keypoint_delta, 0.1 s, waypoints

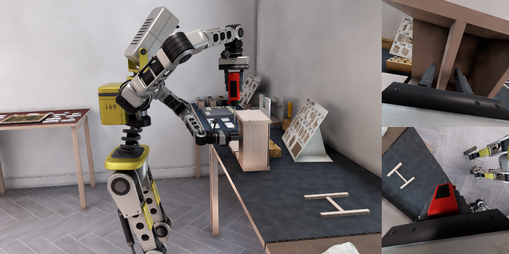R 164 193 1321, 1 100 -1, -96 1 28, 42. L 244 492 1660, 100 0 4, 4 -1 -100, 44. Base. Camera 1432, -1 25 97, 100 3 0

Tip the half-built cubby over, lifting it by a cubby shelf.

R500499499491499503509499498 L515499501500500500500500500 B500500500
